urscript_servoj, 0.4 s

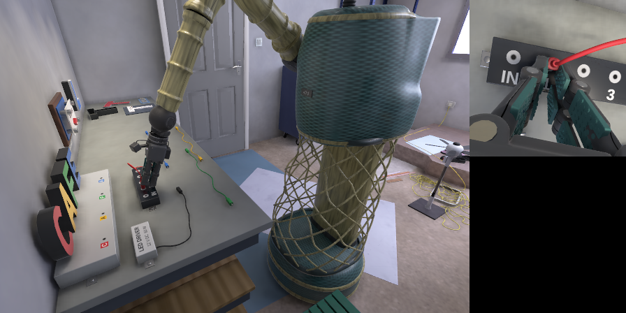R joints 126 -15 4 97 -11 -8 29, 842 -55 66, 36 -3 -93, -5 -100 1, 12. Torso joints 676. Base. Camera 865 716 516, -38 -80 -46, -90 44 -2
servoj([2.1992, -0.2692, 0.0715, 1.6914, -0.1844, -0.1341, 0.5067])
rq_move(228)
set_torso([0.676])
set_base([0.000, 0.000, 0.0000])

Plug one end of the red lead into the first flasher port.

servoj([2.1782, -0.2699, 0.0680, 1.6769, -0.1833, -0.1397, 0.5067])
rq_move(255)
set_base([0.000, 0.000, -0.0003])
